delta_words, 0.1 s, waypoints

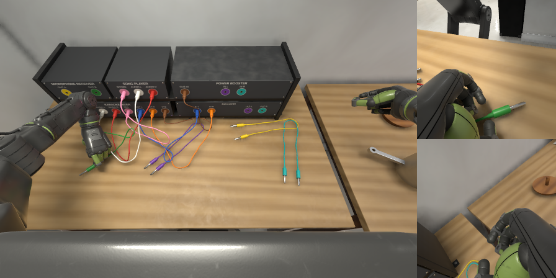R 429 379 372, -51 67 54, 81 18 55, 14, tips 17 27 106, 17 68 108, 6 44 74, -10 40 66, -22 39 59. L -436 614 280, -34 88 -31, -68 0 73, 14, tips 17 -26 106, 17 -68 108, 7 -43 74, -10 -40 66, -21 -39 59. Base. Head 0 58. Camera 640, 0 85 52, 100 0 0

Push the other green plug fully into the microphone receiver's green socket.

R right 0 tipaway 0 open 1t500500500i500500500m500500500r500500500l500500499 L left 8 down 15 near 15 ccw 1 open 1t500500500i500499500m500500500l500500499 B500500500 E502497
